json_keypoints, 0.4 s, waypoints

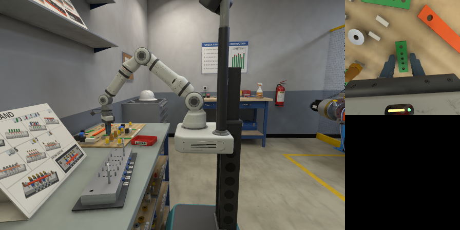R 629 -29 21, 0 0 -100, 67 -75 0, 32. Base. Camera 89 1102 347, 9 -98 -18, -100 -9 -2
{"arm": {"points": [628.6, -29.5, 141.0, 611.5, -9.7, 21.0, 646.3, -48.6, 21.0]}, "base": [0.0, 0.0, 0.000]}

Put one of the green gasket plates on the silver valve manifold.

{"arm": {"points": [628.8, -29.5, 138.8, 619.3, -18.2, 18.8, 638.8, -40.0, 18.8]}, "base": [-0.1, 0.0, 0.000]}
